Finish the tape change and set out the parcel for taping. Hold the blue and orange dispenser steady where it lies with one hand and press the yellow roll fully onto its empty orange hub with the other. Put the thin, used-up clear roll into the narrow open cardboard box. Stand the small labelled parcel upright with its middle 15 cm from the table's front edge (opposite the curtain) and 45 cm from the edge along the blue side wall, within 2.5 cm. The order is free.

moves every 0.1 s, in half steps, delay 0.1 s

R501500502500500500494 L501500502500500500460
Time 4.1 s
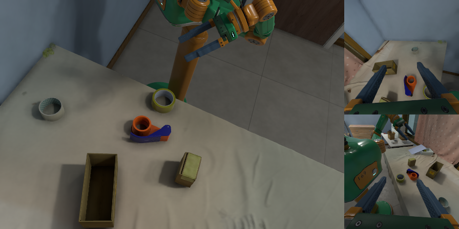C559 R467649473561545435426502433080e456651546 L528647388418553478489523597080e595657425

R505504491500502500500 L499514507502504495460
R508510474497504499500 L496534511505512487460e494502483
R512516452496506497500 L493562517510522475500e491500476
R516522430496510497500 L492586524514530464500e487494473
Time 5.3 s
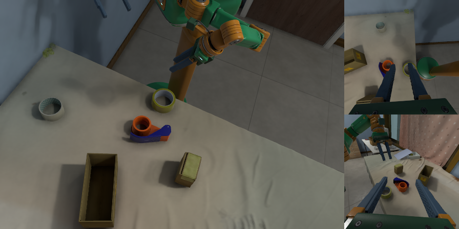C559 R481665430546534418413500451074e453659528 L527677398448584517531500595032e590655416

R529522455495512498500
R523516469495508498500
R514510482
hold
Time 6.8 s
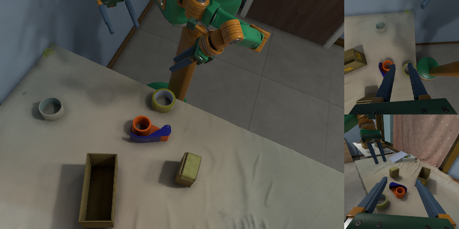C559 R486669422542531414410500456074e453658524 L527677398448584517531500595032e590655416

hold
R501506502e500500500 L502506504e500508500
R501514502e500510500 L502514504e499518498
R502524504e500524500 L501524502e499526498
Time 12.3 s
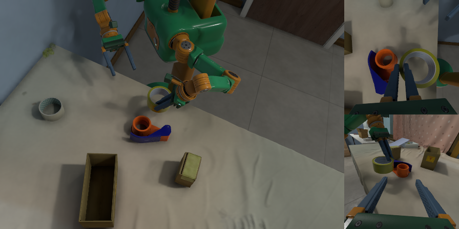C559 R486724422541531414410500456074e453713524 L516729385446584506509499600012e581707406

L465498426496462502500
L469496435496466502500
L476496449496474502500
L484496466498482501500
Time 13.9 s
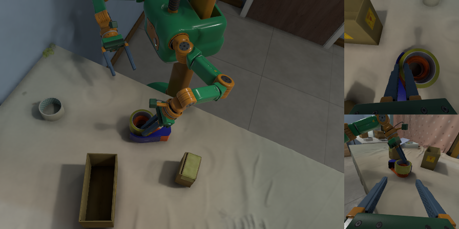C559 R486724422542531414410500456074e453713524 L507739366447584487478502598012e577706403

hold
hold
L502498504500500500512
hold
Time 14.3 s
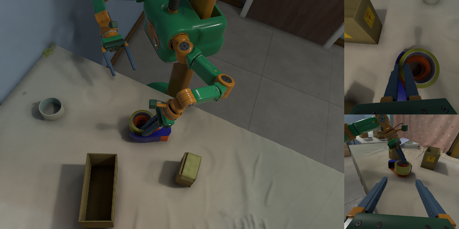C559 R486724422542531414410500456074e453713524 L507739366447584487478502598012e577706403

hold
hold
R505502493498502501492 L500490500
R512506479497504499500 L499470498
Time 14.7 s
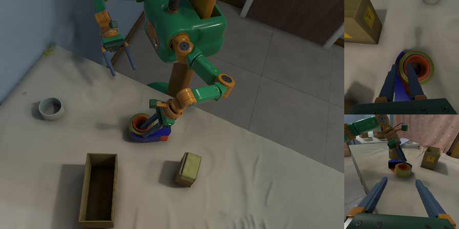C559 R486724422541531414410500457074e453713523 L507739366447584487478502598024e577706403

R519512462495506498500 L514466502501500502540
R525516446492510497500 L539474508499498503540
R528516442492512497500 L557486513499498503534
R531514450492508497500 L561496515502498504500e539506535
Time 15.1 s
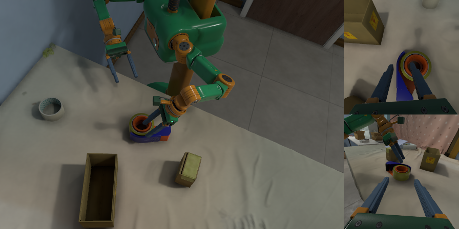C559 R490727411537527411408500462066e455708513 L512733367446583486477502597064e581705406

R529514455492506497500 L561502515
R521516448492510497500 L564504518501500502500
R524518440490512498500 L569508518501500502500
R528516438489512496500 L553520514501498502500
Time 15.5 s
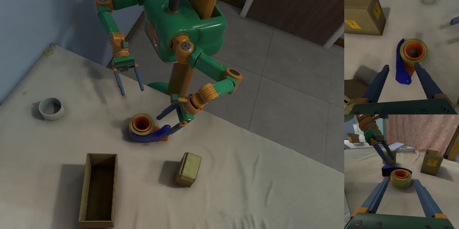C559 R497731399533521408406500466066e461723502 L526733370444581485476501597066e589708415

R526516443492512497500 L528536509
R519514456494510496500 L504546505502500499500
R514510469495508498500 L490548503
R507506483 L487542502
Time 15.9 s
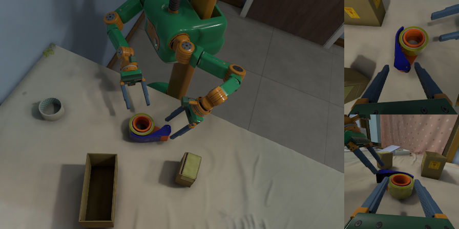C559 R502734388527515405404500473066e471732493 L531741371443581485475500597066e592711419

L491532500500500500500
L496520500
L499506503
hold
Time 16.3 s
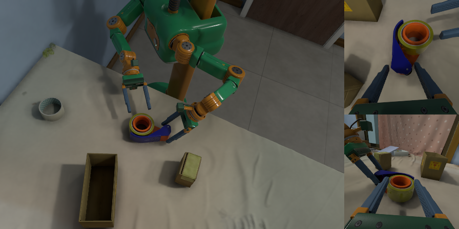C559 R503735386526514404403500474066e472732492 L529748370443581486476500597066e592712419

L501498502500500500460
L501500502500500500460
L501500502500500500460
L502500504500500500490
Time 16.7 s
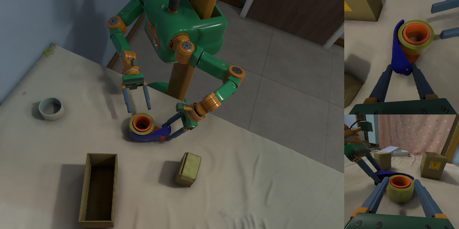C559 R503735386525514404403500474066e472732492 L529748370443581486475500597047e592711419

L500500504500502500490
L500500504500502500490
hold
hold
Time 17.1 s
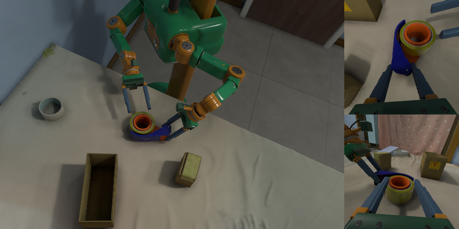C559 R503735386525514404403500474066e472732492 L529748370443581486476500597047e592711419

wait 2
R507506488500500500506
R514514473 L501500502
R514520478503500501500 Le500510496
R508522489
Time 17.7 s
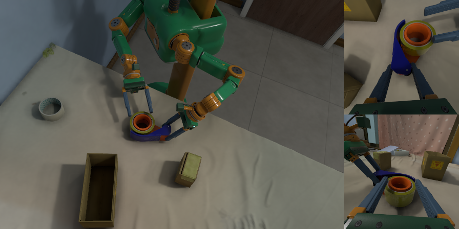C559 R505737382526515405403500474072e476731489 L529748370443581486476500597047e592712419

R503518496
R500512500
R501510502
R504510503
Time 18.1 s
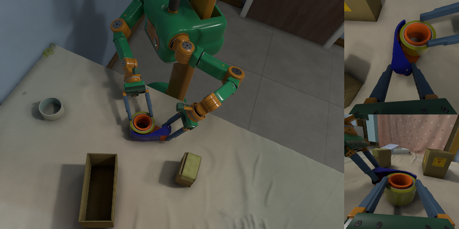C559 R505740381526515405403500474072e477732488 L529748370443581486476500597047e592713419

R501510502
hold
hold
R495490513 L501500502500500500511
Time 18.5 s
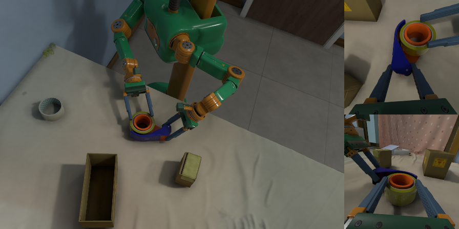C559 R505740381526514404403500474072e477733488 L529748370443581486476500597047e592713419

R490472529 L501496502
R478464557510500502500e449482538 L505478502
R466468583515500504500e433468554 L512458506
R460472597518500505500 L515442508
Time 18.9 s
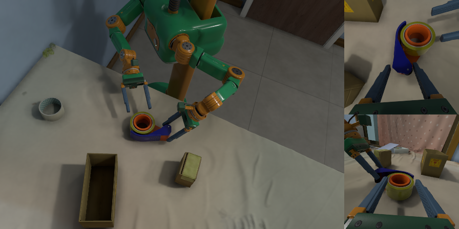C559 R500734392525521405403500475072e467730497 L530743371443581486476500597058e592712419

R459476599520498506500 L514436507498500501474
R459480599520498506500 L491442504499500503500
R459480599520498506500 L461450501500500504500
R457480600520498506500e470438581 L428464501498500505500
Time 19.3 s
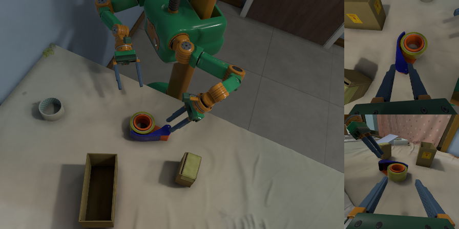C559 R491729414523536410403500475072e455720514 L528730371442580486476500597032e589707415

R456480599520498506500e478442584 L405478501497500508500
R461482594520498506500e491454578 L396482501498500510500e477502471
R467484584518498505500e499468567 L395482499498502510500e446500448
R476486565515498504500 L396480501498502510500e436508444
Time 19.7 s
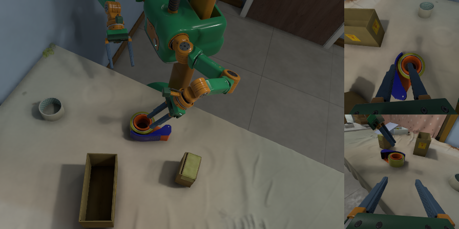C559 R481725434522548415403500475072e453710532 L507726371438578486477500597032e580706405

R483492544511498504500 L393482504496500511500
R493496523 L394488511496500511500
L394490515497502512500
R502500504502500499500 L397494521497502512500
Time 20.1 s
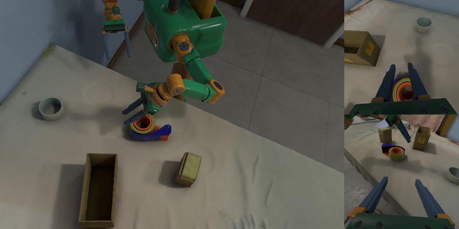C559 R479724440522553418403500474072e453709536 L484724372434574485478499597032e563709395

L398496527496500511500
L398500533496500511500
L399504539497502512500
L403508542497502512500e431512500
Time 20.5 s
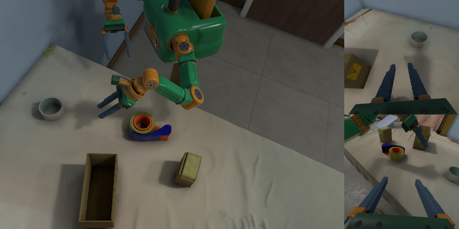C559 R479724440522553418403500474072e453709536 L462725378430569484478500598032e545714391

L406510545496502511500e434510505
L408512549496502511500
L409514550498502510500
L410518552498502510500
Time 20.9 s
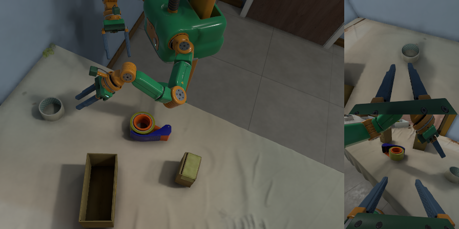C559 R479724440522553418403500474072e453708536 L441729388426565484479500598032e529716394

L413518555497502512500
L420516551
L431514546497502508500
L448510536497502508500
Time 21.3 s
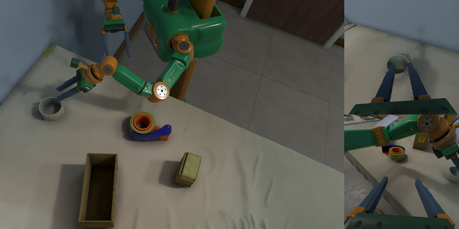C559 R479724440522553418403500474072e453708536 L424733398423561484479500598032e515719400

L466506525499500507500
L482504513
hold
hold
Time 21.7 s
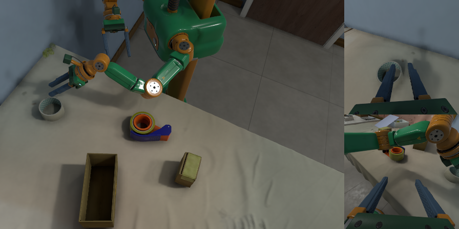C559 R479724440522553418403500474072e453708536 L419734400421559483479500598032e512720403

L502498504
L499502503
L492516497
L487534491
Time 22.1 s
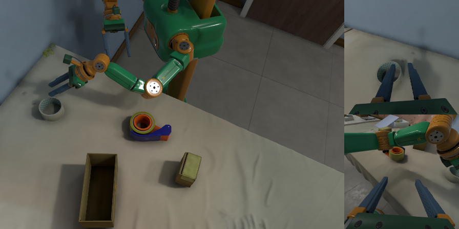C559 R479724440522553418403500474072e453708536 L418736400421559483479500598032e511720403

L484544490
L487546491500498500500
L491540495
L496532500
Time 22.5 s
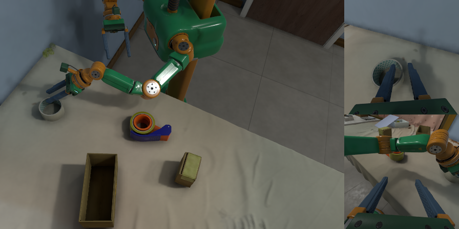C559 R479724440522553418403500474072e453708536 L414745398421559483478500598032e511724404

L500518500
hold
hold
L501498502500500500468
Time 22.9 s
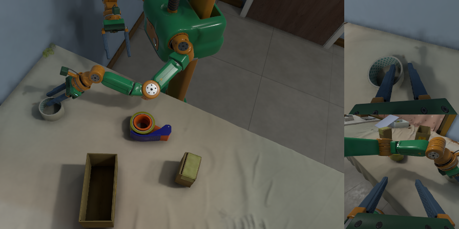C559 R479724440522553418403500474072e453708536 L414748398421559483478500598032e511725405

hold
hold
hold
hold
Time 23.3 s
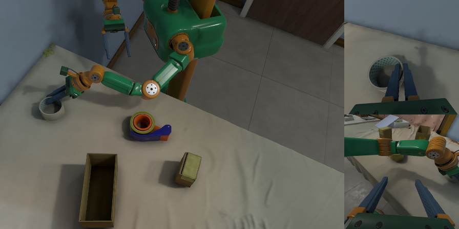C559 R479724440522553418403500474072e453708536 L414748398421559483478500598009e511725405

hold
L501478502
L502452499
L509424491502494504500
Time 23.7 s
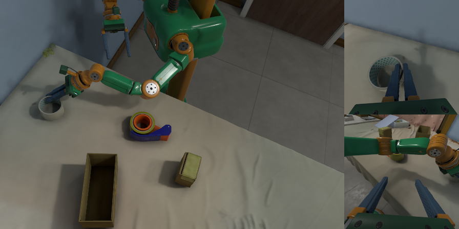C559 R479724440522553418403500474072e453708536 L414743398421559483478500598008e510723405

L517408481507484505500
L530410461516472510500
L543418442523460516500
L551428431527450518500
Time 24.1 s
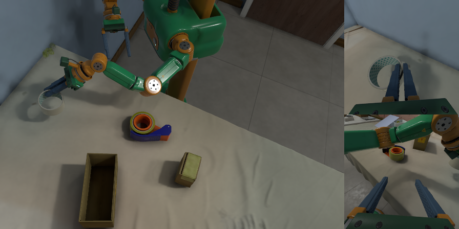C559 R479724440522553418403500474072e453708536 L420724390421556474460487591008e512715402

L555434425529446519500
L558438421531444518500
L561440420532444520500
L563446419529444524500
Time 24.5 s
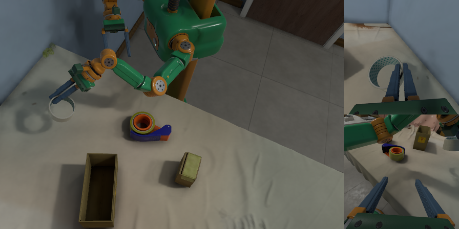C559 R479724440522553418403500474072e453708536 L433710373428554456433460562008e515710400

L562452417528444526500
L564460416528444531500
L567466417525444534500
L567474417522444536500
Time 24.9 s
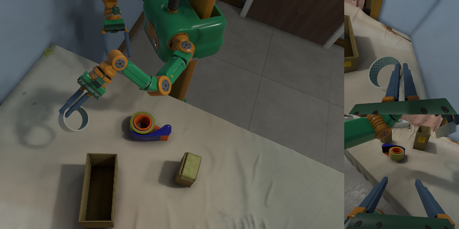C559 R479724440522553418403500474072e453708536 L446702355438550440427435521008e519708398

L567478417522444536500e521490492
L567484417520446537500e523488491
L567488417519448540500e521488492
L566494420517448541500e522488494
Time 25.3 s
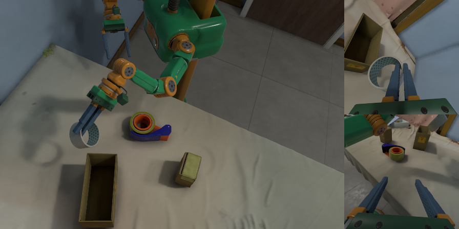C559 R479724440522553418403500474072e453709536 L460698337452546425447417482008e524705396

L567498422515448541500e520482495
L562502426512450539500e511482499
L557502435510456535500e504482503
L546500452508466527500e496480506
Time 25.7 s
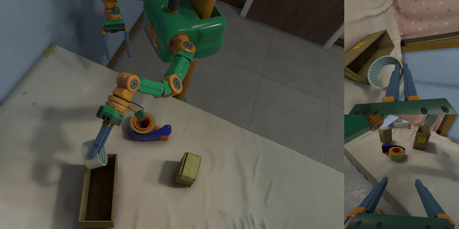C559 R479724440522553418403500474072e453709536 L474699320469543415483410460008e527701395

L531498467505476520500e493482508
L517498485
L508500498499496503500
hold
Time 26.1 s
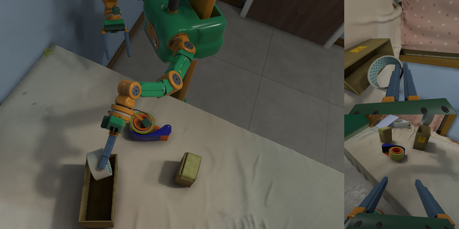C559 R479724440522553418403500474072e453709536 L478699315475543413496410457008e527699396

hold
L497516504506500499500
L494536505513498498500
L495554504512498497500
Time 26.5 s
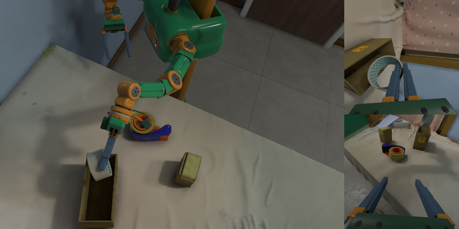C559 R479724440522553418403500474072e453709536 L477703316476547415496412452008e525699397

L497564504511500495500
L501566502513500494500
L503564501513500496500
L501558502512500497500
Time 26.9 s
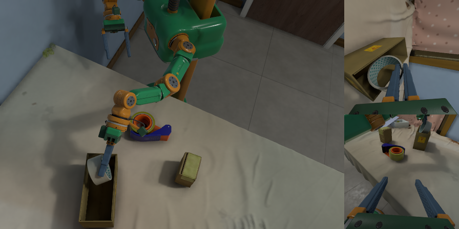C559 R479724440522553418403500474072e453709536 L476717315478555419493417445008e525704396

L501552502509500496500
L502542504507500497500
L502536504507500497500
L502532504505500497500
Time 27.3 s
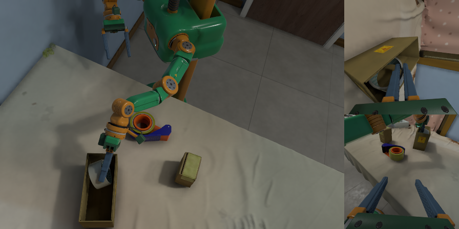C559 R479724440522553418403500474072e453709536 L476727315480560423491420440008e523706396

L500526504504500498514
L502514504
L502504504502500499500
hold
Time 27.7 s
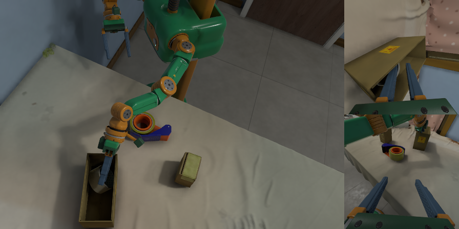C559 R479724440522553418403500474072e453709536 L476731315480562424490422439022e522707396

L502496504500500500518
L503488501
L504484498
L502488499
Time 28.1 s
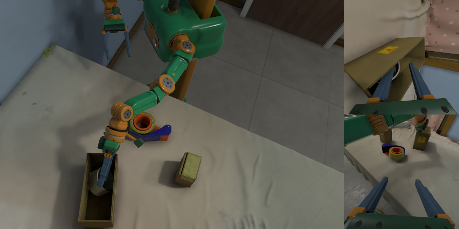C559 R479724440522553418403500474072e453709536 L476730314480562424490422438040e520705398

hold
L502496504
hold
hold
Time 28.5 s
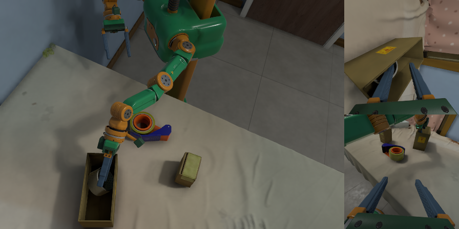C559 R479724440522553418403500474072e453709536 L476729314480562424490422438040e519704398

hold
hold
L503500505
L505500506
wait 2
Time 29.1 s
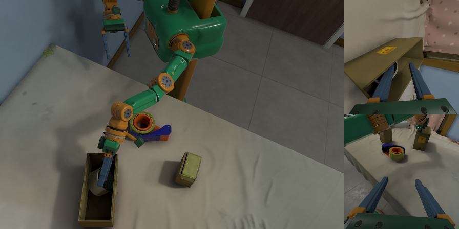C559 R479724440522553418403500474072e453709536 L476729314480562424490422439040e520705397

hold
L504484518
L508468531
L514454542
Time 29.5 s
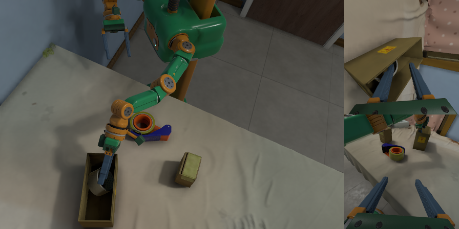C559 R479724440522553418403500474072e453709536 L477726317480562424490422439040e524706396

L515446550500500500510
L524444564
L535446572502502499530
L556454566501510488500
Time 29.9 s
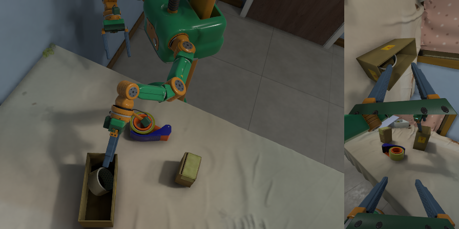C559 R479724440522553418403500474072e453709536 L482714330480562424489421439071e533704393

L574462553500520476500
L588472536500530462500
L595478519500538453500
L598484511498542450500
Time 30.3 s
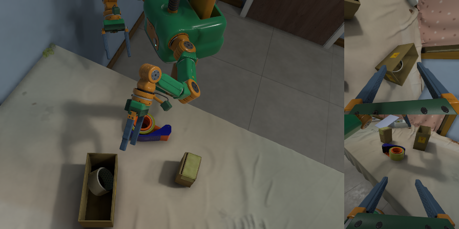C559 R479724440522553418403500474072e453709536 L500707338478566428457427446080e546704392

L598490511496542449500
L596500510496542451500
L596510510496542451500
L596518510497544453500
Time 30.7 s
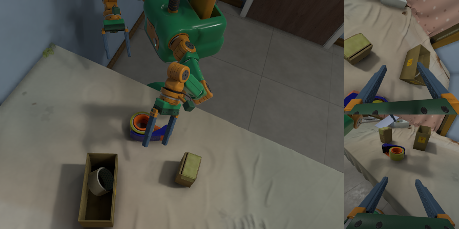C559 R479724440522553418403500474072e453709536 L520706339479571433420448470080e558706394

L595526508499546452500
L593534509497546453500
L590538508498544454500
L584540509500542458500
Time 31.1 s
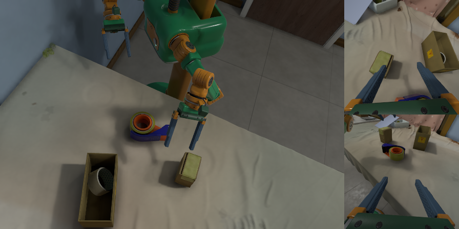C559 R479724440522553418403500474072e453709536 L540713341481576438403478503080e570711398

L575540508500538462500
L558530505500530471500
L538520506499520480500
L520510504
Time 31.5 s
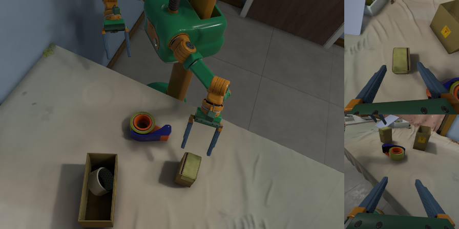C559 R479724440522553418403500474072e453709536 L553720342483580442404499527080e577714402

hold
hold
L502498504500500500500
hold
hold
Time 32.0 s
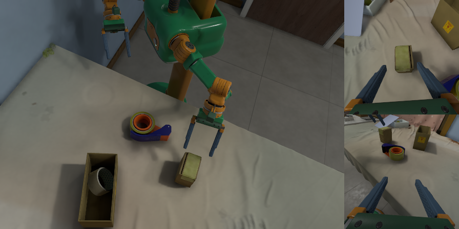C559 R479724440522553418403500474072e453709536 L554721342483580442404500528080e577714402

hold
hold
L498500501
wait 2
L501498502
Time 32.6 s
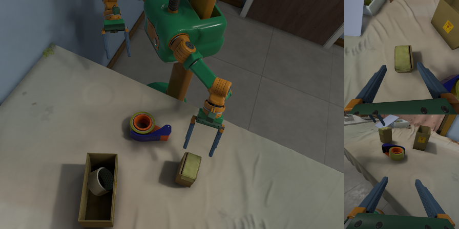C559 R479724440522553418403500474072e453709536 L553721342483580442404500527080e577714402

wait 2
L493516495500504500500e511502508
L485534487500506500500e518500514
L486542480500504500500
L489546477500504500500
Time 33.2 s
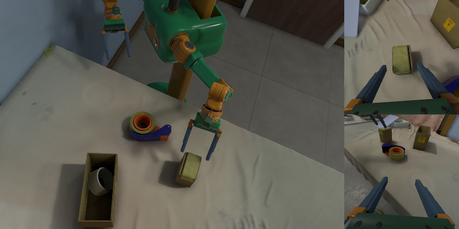C559 R479724440522553418403500474072e453709536 L551727338482580443405500530080e579715404

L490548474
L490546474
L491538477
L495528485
